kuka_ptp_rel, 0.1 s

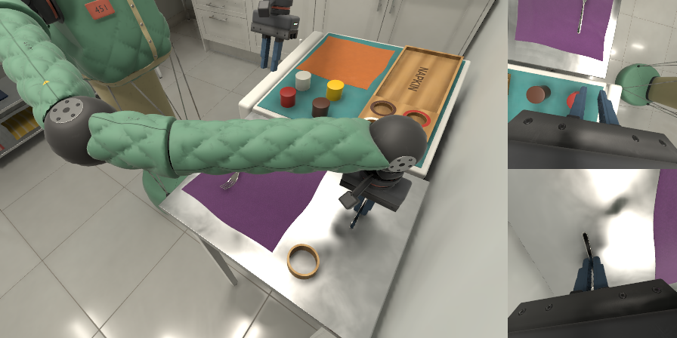R joints 82 11 -86 52 -98 86 126, 1016 -11 12, 1 0 -100, -100 -8 -1, 6. L joints 78 54 -74 125 -87 80 -15, 635 142 151, 3 -34 -94, -100 -8 0, 22. Torso joints 634. Camera 1054 -334 532, -46 39 -80, 74 66 -10

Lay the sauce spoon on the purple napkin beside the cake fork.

R: PTP_REL {A1 0.72, A2 0.29, A3 0.25, A4 0.67, A5 0.31, A6 0.80, A7 0.33}
R: GRIP(5.1)
